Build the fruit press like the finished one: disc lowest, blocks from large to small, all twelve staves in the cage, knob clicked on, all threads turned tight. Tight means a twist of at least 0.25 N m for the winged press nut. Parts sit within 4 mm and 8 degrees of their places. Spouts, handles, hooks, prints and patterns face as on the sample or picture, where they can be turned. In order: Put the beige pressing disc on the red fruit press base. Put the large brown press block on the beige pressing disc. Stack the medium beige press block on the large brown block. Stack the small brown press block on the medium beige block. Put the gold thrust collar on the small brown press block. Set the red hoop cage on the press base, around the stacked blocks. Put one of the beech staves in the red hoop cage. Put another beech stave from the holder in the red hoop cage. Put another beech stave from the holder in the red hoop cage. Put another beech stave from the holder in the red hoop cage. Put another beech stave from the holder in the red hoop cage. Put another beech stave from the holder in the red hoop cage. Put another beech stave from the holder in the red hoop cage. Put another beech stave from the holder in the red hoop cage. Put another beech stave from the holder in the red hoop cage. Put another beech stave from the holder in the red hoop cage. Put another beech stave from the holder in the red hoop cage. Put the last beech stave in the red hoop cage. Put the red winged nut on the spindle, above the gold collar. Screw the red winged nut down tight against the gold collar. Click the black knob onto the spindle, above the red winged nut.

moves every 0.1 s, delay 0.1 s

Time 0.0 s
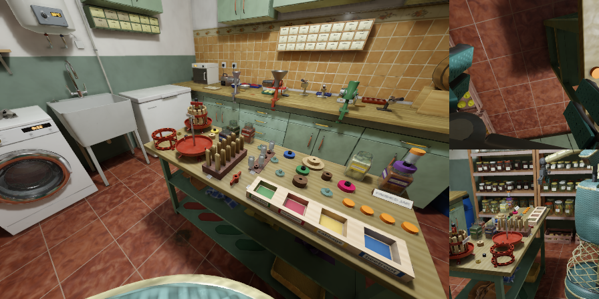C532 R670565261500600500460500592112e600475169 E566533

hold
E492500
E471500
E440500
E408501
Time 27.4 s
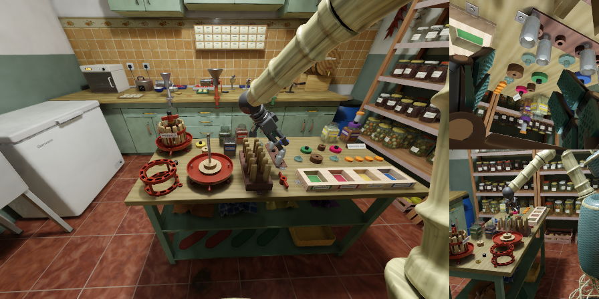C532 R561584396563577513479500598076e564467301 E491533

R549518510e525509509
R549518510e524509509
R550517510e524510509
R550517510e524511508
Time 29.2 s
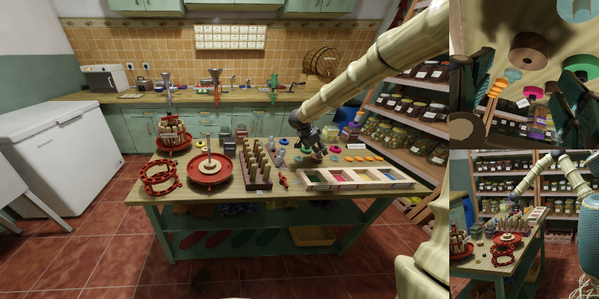C532 R614604407563577513479500598076e592479310 E491533

hold
hold
R507510502
R515520504e506511512
R516521504e508512511
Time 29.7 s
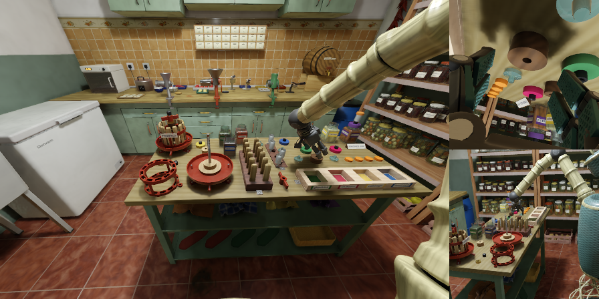C532 R615605407563577514479500598076e592480312 E491533

R513515502e506509508
R506507501e503505505
R502503500500500499468e501503503
R501502500e500502502
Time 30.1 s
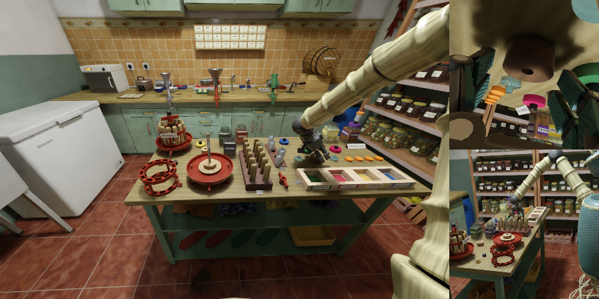C532 R620612408563577513479500598076e595484315 E491533

Re500501501
R501500499
hold
R499500500
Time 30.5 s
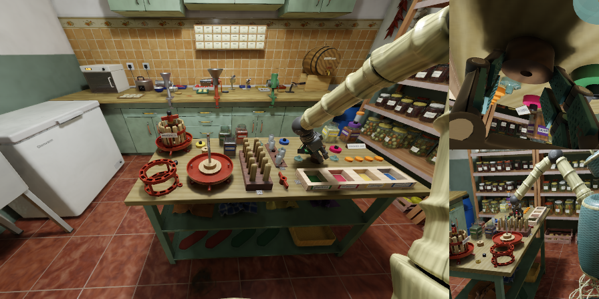C532 R621612408563576513480500598055e595484315 E491533

hold
R499499500
R499491500
R497480499
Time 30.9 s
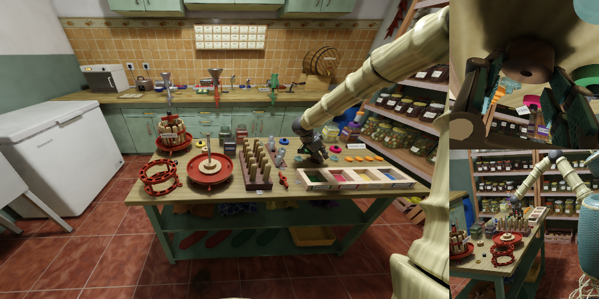C532 R621612408563576513480500598055e595484315 E491533

R487468497e498486483
R476462495e493483480
R464466493e484482483
R455474491e478484488
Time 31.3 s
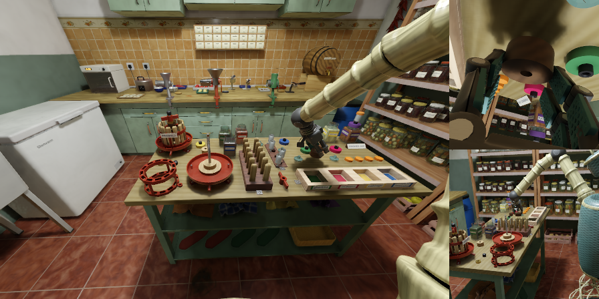C532 R615600407563576514479500598055e593479309 E491533

R452480490e476486490
R451482489e476487491
R451482489e475488492
R450481490e475489492
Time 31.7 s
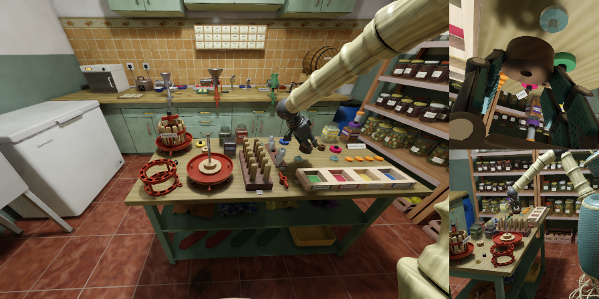C532 R595591403564576514479500598055e583472304 E491533

R449482491e475490492
R449483491e475491493
R449483490e475492492
R450482490e476493492
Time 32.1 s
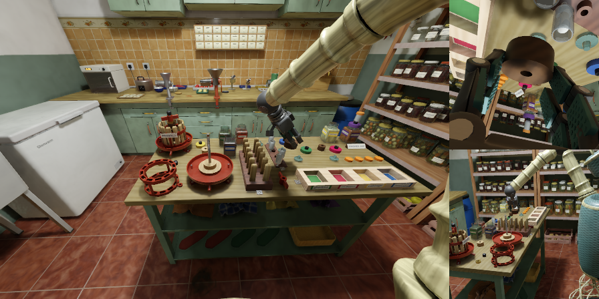C532 R574583399563576514479500598055e571468301 E491533

R450481490e475493492
R450482490e475493493
R450483490e475495493
R450482490e474496493
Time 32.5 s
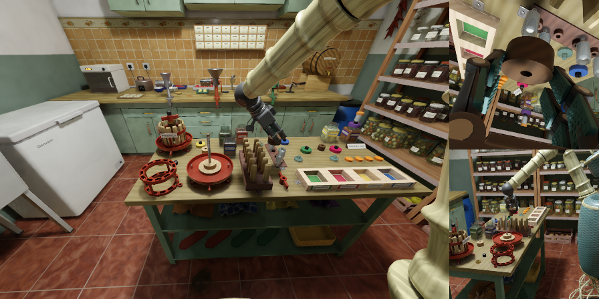C532 R552575394564576513479500598055e560464297 E491533

R450482490e474496493
R450482490e474497494
R450482490e474498494
R450482490e474499494
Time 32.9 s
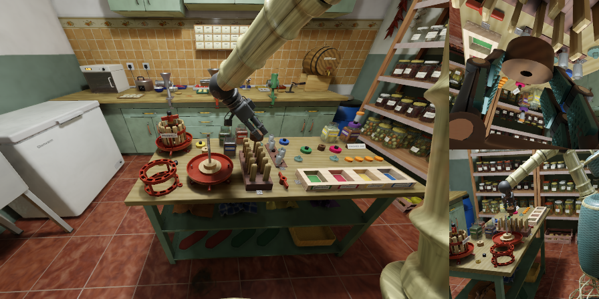C532 R530567390564576513479500598055e549463294 E491533

R450482490e474500494
R450482490e473501495
R451482491e473501495
R451482491e473502495
